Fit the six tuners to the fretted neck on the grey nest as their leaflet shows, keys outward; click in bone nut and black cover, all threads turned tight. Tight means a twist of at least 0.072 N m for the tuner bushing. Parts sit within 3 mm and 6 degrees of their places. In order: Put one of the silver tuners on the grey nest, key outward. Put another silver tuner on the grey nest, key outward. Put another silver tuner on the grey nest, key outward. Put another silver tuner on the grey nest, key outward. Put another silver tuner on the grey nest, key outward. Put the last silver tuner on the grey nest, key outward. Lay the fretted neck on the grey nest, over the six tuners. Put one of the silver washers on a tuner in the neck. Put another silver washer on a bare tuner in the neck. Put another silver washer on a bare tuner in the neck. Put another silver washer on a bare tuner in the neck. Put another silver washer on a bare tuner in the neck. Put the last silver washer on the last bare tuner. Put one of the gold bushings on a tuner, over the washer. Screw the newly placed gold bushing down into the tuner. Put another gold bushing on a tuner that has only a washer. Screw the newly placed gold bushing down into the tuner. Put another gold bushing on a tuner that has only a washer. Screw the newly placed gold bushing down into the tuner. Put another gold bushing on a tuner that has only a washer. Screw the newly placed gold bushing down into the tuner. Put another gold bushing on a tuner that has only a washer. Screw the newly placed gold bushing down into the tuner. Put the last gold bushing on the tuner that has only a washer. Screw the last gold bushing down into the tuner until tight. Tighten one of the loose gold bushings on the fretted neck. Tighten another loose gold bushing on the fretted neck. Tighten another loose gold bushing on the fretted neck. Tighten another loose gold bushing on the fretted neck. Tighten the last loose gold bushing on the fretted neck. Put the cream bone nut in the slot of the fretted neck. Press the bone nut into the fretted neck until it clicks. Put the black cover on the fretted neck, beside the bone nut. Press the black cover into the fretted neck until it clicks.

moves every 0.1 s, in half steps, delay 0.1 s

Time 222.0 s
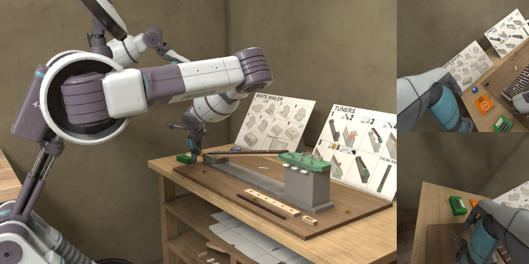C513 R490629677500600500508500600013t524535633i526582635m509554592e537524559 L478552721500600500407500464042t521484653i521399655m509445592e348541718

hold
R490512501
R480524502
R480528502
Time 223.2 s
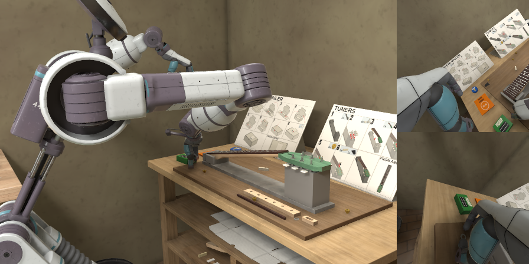C513 R487635677500600500507500600010t524537633i526581635m509554592e537535559 L477552721500600500407500464042t521484653i521399655m509445592e348542718

Ri500496501
Ri500496501
Rt500501500i500495501
Rt500502500
Rt500503500i500495500
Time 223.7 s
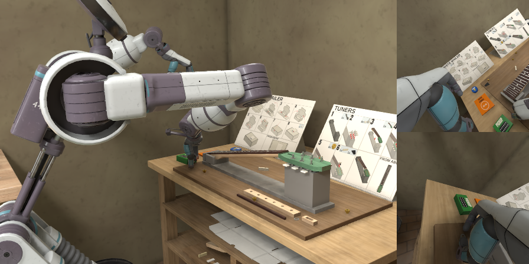C513 R487635678500600501507499600006t524540633i526578635m509554592e537536559 L477552721500600500407500464042t521484653i521399655m509445592e348542718

Rt501503500i501495500
R500508496498500500500t500503500i500495500
R500506496t500503500i500495501
Rt500503500
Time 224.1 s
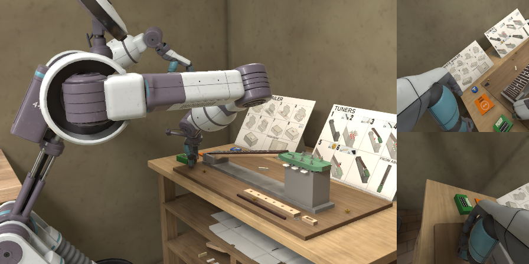C513 R487635678500600500507500600000t524543633i527574635m509554592e537536559 L477552721500600500407500464042t521484653i521399655m509445592e348542718

Rt500500499i500499500
Rt501502498i501498498m500500497
Ri501497498m500499496
Rt500503498m500500496
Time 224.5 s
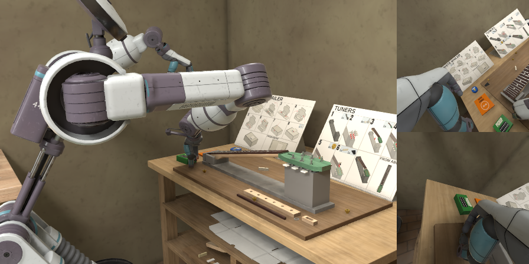C513 R487635678500600500508500600000t524544633i527573635m509554592e537535559 L477552721500600500407500464042t521484653i521399655m509445592e348542718

Ri500496499m500500496
Rm500500496
Rm500500496
R500490496
